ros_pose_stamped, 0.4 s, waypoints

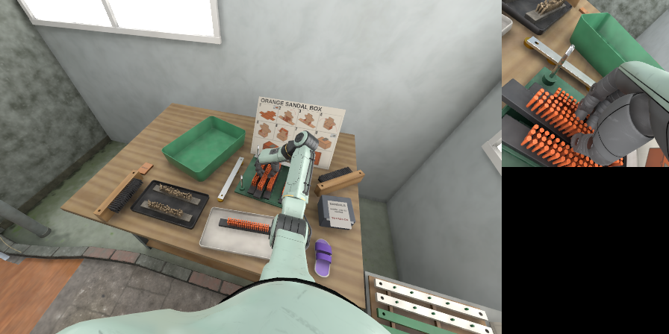R 662 257 71, 1 7 -100, -11 99 6, 15, tips 20 40 148, 31 74 150, 8 74 149, -14 52 68. Base. Head 28 48. Camera 99 37 784, 59 31 -74, 47 -88 0
pose: {position: {x: 0.6620, y: 0.2572, z: 0.0708}, orientation: {x: -0.056, y: 0.998, z: 0.033, w: 0.006}}
gripper: {position: 0.0150}
thumb: {thumb_x: 0.0197, thumb_y: 0.0396, thumb_z: 0.1480}
index: {index_x: 0.0310, index_y: 0.0738, index_z: 0.1496}
middle: {middle_x: 0.0076, middle_y: 0.0736, middle_z: 0.1495}
ring: {ring_x: -0.0142, ring_y: 0.0518, ring_z: 0.0678}
base: {forward: 0.0000, left: 0.0000, turn_left: 0.000}
head: {pan: 0.488, tilt: 0.837}

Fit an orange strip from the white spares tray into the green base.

pose: {position: {x: 0.6860, y: 0.2599, z: 0.0698}, orientation: {x: -0.057, y: 0.998, z: 0.033, w: 0.017}}
gripper: {position: 0.0000}
thumb: {thumb_x: 0.0217, thumb_y: 0.0633, thumb_z: 0.1391}
index: {index_x: 0.0290, index_y: 0.0617, index_z: 0.1453}
middle: {middle_x: 0.0074, middle_y: 0.0615, middle_z: 0.1445}
ring: {ring_x: -0.0142, ring_y: 0.0519, ring_z: 0.0678}
base: {forward: -0.0001, left: 0.0000, turn_left: 0.000}
